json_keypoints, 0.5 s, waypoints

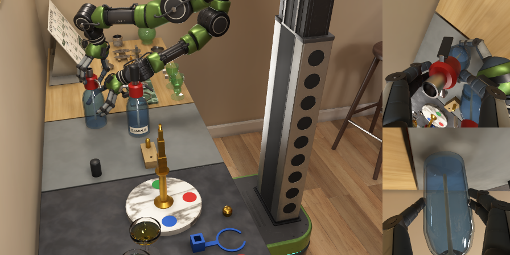R 668 -103 77, 74 32 -59, -40 92 0, 76, tips 0 -46 145, 12 47 146, -12 46 146. L 665 -102 195, 32 19 -93, -80 -47 -37, 54, tips 0 36 145, 12 -35 147, -12 -35 147. Base. Camera 653 1363 951, -20 -80 -57, -97 24 0
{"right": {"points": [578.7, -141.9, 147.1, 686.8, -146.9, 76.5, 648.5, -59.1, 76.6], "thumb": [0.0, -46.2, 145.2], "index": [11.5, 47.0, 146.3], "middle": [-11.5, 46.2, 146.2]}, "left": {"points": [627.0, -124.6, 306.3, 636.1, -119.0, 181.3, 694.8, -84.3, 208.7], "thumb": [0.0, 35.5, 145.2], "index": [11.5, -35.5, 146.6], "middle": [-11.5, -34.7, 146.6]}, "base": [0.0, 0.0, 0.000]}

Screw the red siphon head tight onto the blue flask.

{"right": {"points": [578.3, -141.9, 148.0, 683.5, -140.1, 77.5, 651.2, -65.9, 77.6], "thumb": [0.0, -16.6, 140.9], "index": [11.5, 21.8, 142.7], "middle": [-11.5, 22.0, 142.8]}, "left": {"points": [622.2, -115.9, 306.3, 642.0, -109.3, 185.3, 687.3, -94.3, 204.5], "thumb": [0.0, 5.0, 135.6], "index": [11.5, -9.5, 140.2], "middle": [-11.5, -10.4, 140.1]}, "base": [0.2, -0.2, 0.000]}
